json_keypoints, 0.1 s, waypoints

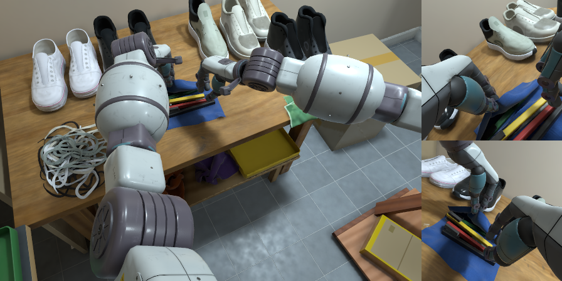R 869 -45 846, 20 19 -96, 97 10 22, 14, tips 22 40 153, 30 75 154, 6 75 155. L 976 40 837, 0 -15 -99, -91 41 -6, 0, tips 21 -52 155, 30 -68 155, 6 -62 155. Base. Camera 310 221 1495, 50 -25 -83, -43 -90 1
{"right": {"points": [845.5, -68.6, 961.5, 852.6, -47.0, 842.4, 885.9, -43.7, 850.0], "thumb": [21.8, 40.2, 153.3], "index": [30.0, 74.6, 154.5], "middle": [5.8, 75.0, 154.7]}, "left": {"points": [976.2, 57.6, 955.6, 966.8, 44.0, 836.3, 985.0, 35.8, 837.5], "thumb": [21.4, -52.0, 154.5], "index": [29.9, -67.5, 155.3], "middle": [5.6, -61.7, 154.8]}, "base": [0.0, 0.0, 0.000]}

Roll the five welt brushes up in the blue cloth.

{"right": {"points": [830.8, -38.4, 951.6, 848.6, -18.1, 833.9, 874.4, -17.8, 840.9], "thumb": [21.8, 47.2, 151.3], "index": [30.0, 69.6, 153.5], "middle": [5.8, 73.0, 153.7]}, "left": {"points": [976.3, 57.5, 956.4, 966.9, 43.9, 837.2, 985.1, 35.7, 838.4], "thumb": [23.4, -71.1, 147.9], "index": [29.2, -55.1, 150.5], "middle": [6.7, -56.0, 151.7]}, "base": [0.3, 0.1, 0.000]}
